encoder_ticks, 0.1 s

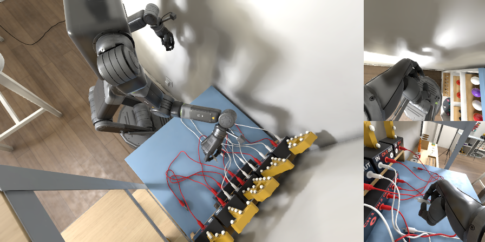R joints 17 1 33 93 -55 -109 122, 286 -528 74, 11 -41 -91, -96 -27 1, 1, tips 18 35 106, 19 56 108, 6 45 63, -10 43 56, -22 42 51. L joints -16 12 -18 141 5 -100 89, 261 115 110, 3 -64 -77, -54 -66 53, 8, tips 18 -31 106, 18 -63 108, 7 -44 74, -10 -41 66, -21 -39 60. Torso joints 362. Base. Camera 77 -608 940, 13 33 -94, 95 -30 3
2238,2059,2429,3107,1422,806,3438,1,18,35,106,19,56,108,6,45,63,-10,43,56,-22,42,51,1871,2185,1843,3648,2103,908,3057,8,18,-31,106,18,-63,108,7,-44,74,-10,-41,66,-21,-39,60,362,0,0,2048

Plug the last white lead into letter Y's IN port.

2189,2100,2418,3203,1439,783,3320,0,19,43,101,21,48,102,6,44,63,-10,43,56,-21,41,51,1870,2185,1843,3647,2102,909,3057,8,18,-31,106,18,-64,108,7,-43,74,-10,-40,65,-21,-39,60,362,0,0,2048
